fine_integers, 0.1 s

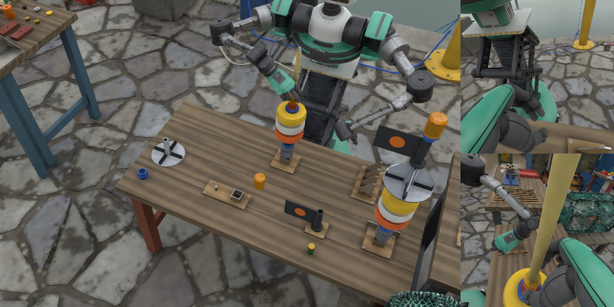R 464 -4 415, -40 22 -89, 49 87 0, 43, tips 15 17 125, 24 75 125, 6 75 125, -10 40 65, -22 39 60. L 370 256 186, -22 41 -89, 87 48 1, 18, tips 15 -30 124, 23 -63 125, 6 -64 125, -10 -40 66, -21 -39 59. Base. Camera 1692 352 1523, -58 -30 -76, -44 90 -2
46394,-443,41470,-6753,-25932,-1597,4279,1501,1744,12453,2377,7505,12486,643,7541,12487,-970,3956,6479,-2151,3900,5953,37043,25604,18563,-13737,-23362,-3444,1773,1466,-3049,12419,2348,-6281,12496,617,-6364,12517,-971,-4022,6580,-2131,-3918,5950,0,0,0

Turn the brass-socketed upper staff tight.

46353,-288,39703,-1417,-26640,-375,4317,1487,1741,12398,2377,7605,12586,640,7546,12484,-970,4013,6517,-2092,3904,5889,37026,25628,18556,-13734,-23363,-3436,1795,1472,-3017,12426,2348,-6301,12501,616,-6383,12525,-973,-4023,6588,-2107,-3921,5958,-16,-9,-1
